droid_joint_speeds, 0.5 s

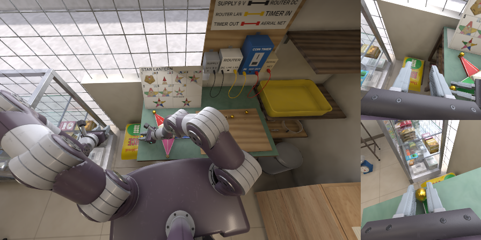R joints -33 59 67 39 133 44 13, 415 180 33, 27 78 -57, 95 -32 1, 25. L joints 43 37 27 124 -44 -57 173, 418 345 200, 78 -7 -62, -9 -100 0, 40. Torso joints 806. Base. Camera 8 -9 886, 50 -8 -86, -16 -99 0

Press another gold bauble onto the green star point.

[0.00, 0.07, -0.03, -0.04, 0.00, 0.00, 0.00, 0.80, 0.00, 0.00, 0.00, -0.01, 0.00, 0.01, 0.01, 0.58, -0.001, 0.000, 0.000, 0.000]
